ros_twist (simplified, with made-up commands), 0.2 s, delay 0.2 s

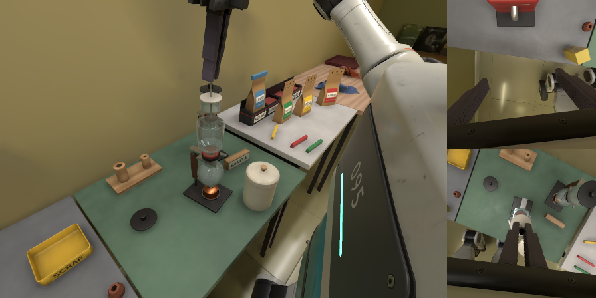R 408 -225 385, 16 0 -99, -2 -100 -1, 10. L 387 346 246, 0 0 -100, 0 -100 0, 128. Base. Camera 203 157 523, 32 -73 -61, -90 -43 4

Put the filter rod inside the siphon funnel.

right_twist: {linear: {x: 0.003, y: 0.004, z: -0.149}, angular: {x: 0.00, y: 0.00, z: 0.00}}
right_gripper: {position: 0.000}
left_twist: {linear: {x: 0.000, y: 0.000, z: 0.000}, angular: {x: 0.00, y: 0.00, z: 0.00}}
left_gripper: {position: 0.128}
cmd_vel: {linear: {x: 0.000, y: 0.000}, angular: {z: 0.00}}
